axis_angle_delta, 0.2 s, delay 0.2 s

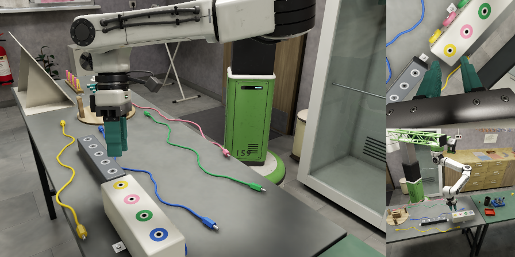R 690 -361 980, 26 4 -96, 96 3 27, 36. Base. Camera 1255 -166 1300, -90 -6 -43, -6 100 0

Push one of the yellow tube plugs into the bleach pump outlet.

position: 3.3 -2.8 -1.9; rotation: 0.72 -0.10 -0.68 17.6
base: 0.0 0.0 0.0
